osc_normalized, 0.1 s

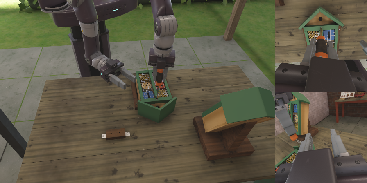R 506 -70 219, 96 26 -5, 26 -97 0, 46. L 550 52 224, -1 0 -100, -62 -78 1, 27. Base. Camera 1026 -342 763, -60 36 -71, 52 86 0

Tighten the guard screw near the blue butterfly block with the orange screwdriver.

[0.000, 0.000, 0.000, 0.000, 0.000, 0.000, 0.03, -0.010, -0.003, 0.000, 0.000, -0.012, -0.320, 0.63, 0.000, 0.000, 0.000]
